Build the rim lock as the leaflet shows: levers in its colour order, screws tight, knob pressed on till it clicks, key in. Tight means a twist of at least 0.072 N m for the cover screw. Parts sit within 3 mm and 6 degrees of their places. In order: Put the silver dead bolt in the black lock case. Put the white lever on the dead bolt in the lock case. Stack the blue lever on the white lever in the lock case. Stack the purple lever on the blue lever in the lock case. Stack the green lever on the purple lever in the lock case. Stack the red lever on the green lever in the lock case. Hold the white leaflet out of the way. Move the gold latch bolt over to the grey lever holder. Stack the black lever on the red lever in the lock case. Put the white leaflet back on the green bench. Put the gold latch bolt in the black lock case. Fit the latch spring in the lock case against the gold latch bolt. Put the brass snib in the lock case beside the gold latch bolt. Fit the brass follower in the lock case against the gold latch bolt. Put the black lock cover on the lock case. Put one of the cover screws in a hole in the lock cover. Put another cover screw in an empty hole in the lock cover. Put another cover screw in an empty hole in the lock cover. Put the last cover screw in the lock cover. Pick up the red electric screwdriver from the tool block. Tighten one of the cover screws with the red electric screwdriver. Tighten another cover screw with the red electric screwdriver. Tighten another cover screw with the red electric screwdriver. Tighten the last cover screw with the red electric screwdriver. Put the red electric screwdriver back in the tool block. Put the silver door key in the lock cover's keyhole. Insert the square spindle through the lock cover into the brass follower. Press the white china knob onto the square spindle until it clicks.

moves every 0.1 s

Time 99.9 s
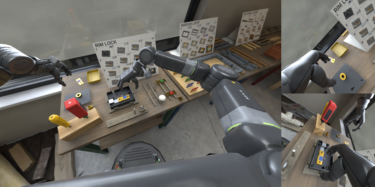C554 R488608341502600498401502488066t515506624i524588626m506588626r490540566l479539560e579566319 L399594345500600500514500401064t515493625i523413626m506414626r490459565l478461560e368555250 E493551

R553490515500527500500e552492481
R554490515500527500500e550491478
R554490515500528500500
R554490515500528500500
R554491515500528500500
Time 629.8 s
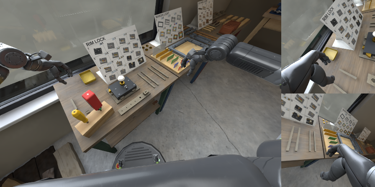C554 R572595367499600500488499599062t515508624i524585626m507585625r490541566l479539560e627547283 L399594346513599493507492401046t515483624i523423625m506423626r490460566l478461559e368562253 E493551

hold
hold
hold
hold
hold
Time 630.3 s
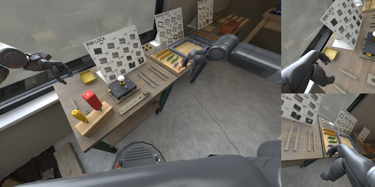C554 R573595367500600500488499599062t515508624i524585626m507585625r490541566l479539560e628547283 L399594346513599493507492401046t515483624i523423625m506423626r490460566l478461559e369562253 E493551

hold
hold
hold
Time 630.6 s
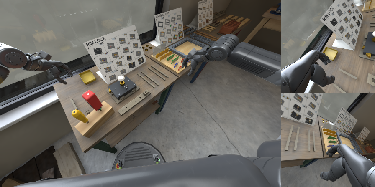C554 R573595367500600501488499599062t515508624i524585626m507585625r490541566l479539560e628547283 L399594346513599493507492401046t515483624i523423625m506423626r490460566l478461559e369562253 E493551

hold
hold
hold
hold
hold
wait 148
done
